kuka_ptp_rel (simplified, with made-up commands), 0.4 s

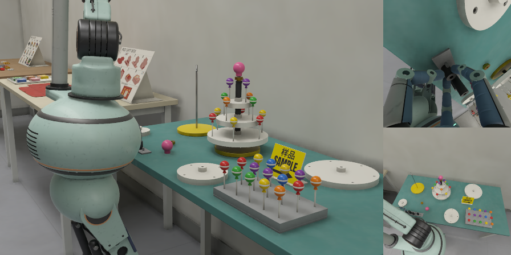R joints -71 57 113 130 -39 -7, 189 309 32, 30 -40 -86, 52 -69 50, 18, tips 0 -14 133, 16 8 148, -16 8 148. Torso joints 313. Base. Camera -503 -1315 499, 51 82 -24, 85 -53 0

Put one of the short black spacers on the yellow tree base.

PTP_REL {A1 -0.04, A2 -0.71, A3 0.29, A4 0.41, A5 -0.28, A6 -0.48}
GRIP(0.9)
SET_index({index_x -6.1, index_y -2.5, index_z -2.3})
SET_middle({middle_x 6.4, middle_y -2.1, middle_z -1.8})
